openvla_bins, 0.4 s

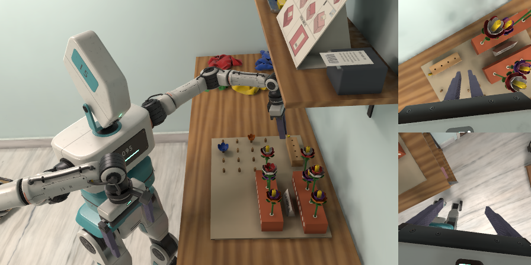R -186 291 995, 8 79 61, -59 53 -61, 128. L 365 7 1515, 26 80 54, -37 60 -71, 22. Base. Camera 1164, -8 -79 -61

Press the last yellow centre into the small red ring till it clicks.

128 128 128 128 128 128 255 155 117 198 124 107 107 43 128 128 128
